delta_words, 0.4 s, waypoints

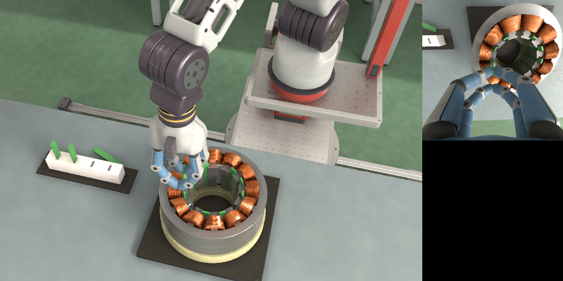R -46 690 458, 0 100 -9, 97 -2 -23, 0, tips 18 -6 145, 18 7 146, -18 5 145, -18 -5 146. Base. Camera 856, 1 79 61, 100 -1 0

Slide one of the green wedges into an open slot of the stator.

R down 28 tipleft 1t500514493i500478487m500478488r500522488 B500501500
